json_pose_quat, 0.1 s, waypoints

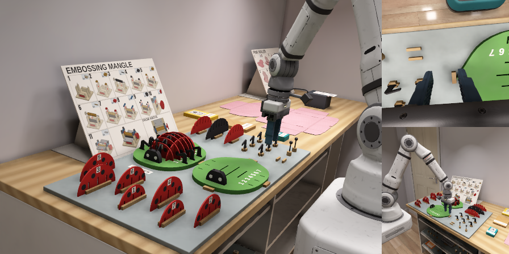R 403 -259 98, 0 1 -100, -1 100 1, 38. Base. Camera -6 884 459, 50 -82 -28, -83 -54 10
{"arm": {"position": [0.403, -0.259, 0.098], "rotation": [0.001, 0.007, -1.000, -0.006], "gripper": 0.038}, "base": [0.000, 0.000, 0.000]}

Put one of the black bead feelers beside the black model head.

{"arm": {"position": [0.394, -0.324, 0.096], "rotation": [-0.004, 0.010, -1.000, 0.000]}, "base": [-0.001, 0.000, 0.001]}
